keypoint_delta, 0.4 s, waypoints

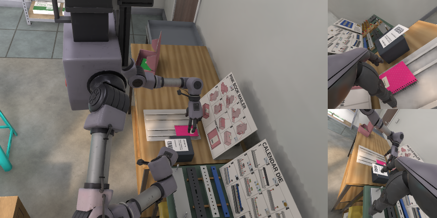R 138 1038 631, 5 99 13, 34 -14 93, 65, tips 15 -8 124, 25 100 126, 5 43 74, -11 40 66, -27 38 59. L 304 1161 974, 0 100 0, -15 0 99, 96, tips 15 10 124, 26 -102 125, 5 -104 125, -11 -40 66, -27 -38 60. Base. Camera 2039, 10 73 67, 99 -14 0

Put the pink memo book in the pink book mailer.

R500500500501499504498501496t500500500i500500500m500500500r500500500l500500500 L497548499505500494497499502t500497501i500500500m500501500r500500499l500500500 B500500500
